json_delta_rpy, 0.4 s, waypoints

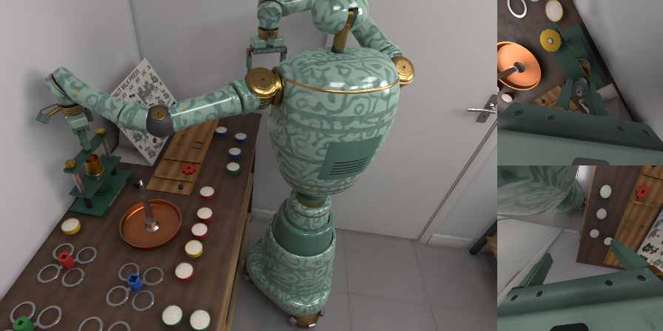R 235 158 374, 0 -1 -100, 0 100 -1, 110. L 133 793 232, -1 1 -100, 94 33 0, 28. Base. Camera -791 538 892, 71 -23 -67, -28 -96 4

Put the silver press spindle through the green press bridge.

{"right": {"position": {"x": 1.1, "y": -0.1, "z": -0.1}, "rotation": {"roll": 0.8, "pitch": 0.0, "yaw": 0.1}}, "left": {"position": {"x": 1.9, "y": 0.5, "z": -3.0}, "rotation": {"roll": -0.1, "pitch": -0.4, "yaw": -0.2}, "grip": 0.39}, "base": {"forward": 0.5, "left": -0.2, "turn_left": 0.0}}
